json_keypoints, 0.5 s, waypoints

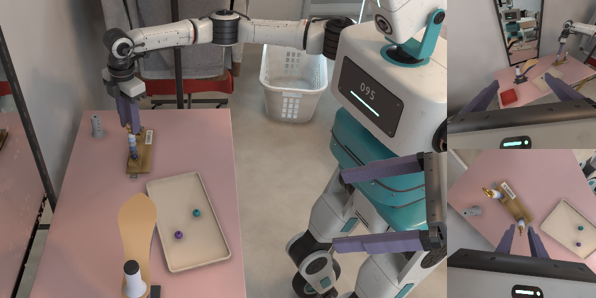R 591 -411 932, 0 0 -100, -35 94 0, 36. L 416 288 1227, 66 -57 -48, -63 -77 5, 128. Base. Camera 794 652 1774, -32 -68 -66, -91 41 1
{"right": {"points": [590.3, -410.9, 1051.5, 600.6, -437.4, 931.6, 580.6, -384.6, 931.4]}, "left": {"points": [336.4, 357.0, 1284.6, 368.8, 231.0, 1230.4, 462.8, 345.1, 1223.3]}, "base": [0.0, 0.0, 0.000]}

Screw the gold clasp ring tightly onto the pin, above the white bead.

{"right": {"points": [590.3, -411.0, 1052.3, 612.5, -428.8, 932.4, 568.7, -393.2, 932.3]}, "left": {"points": [336.6, 357.0, 1284.5, 369.0, 230.9, 1230.3, 462.9, 345.1, 1223.2]}}
